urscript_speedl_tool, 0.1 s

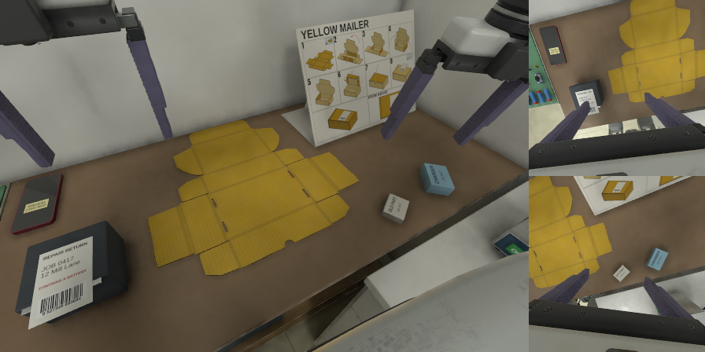R 282 250 337, -10 99 7, 100 10 1, 128. L -196 184 235, 0 100 0, 92 0 39, 128. Base. Camera 440, 0 73 68, 100 0 0

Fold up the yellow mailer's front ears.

speedl(in_tool([-0.021, 0.044, 0.078, 0.20, -0.17, 0.09]), a=5) # right
rq_move(0) # right
speedl(in_tool([0.000, 0.000, 0.000, 0.00, 0.00, 0.00]), a=5) # left
rq_move(0) # left
set_base([0.000, 0.000, 0.00])
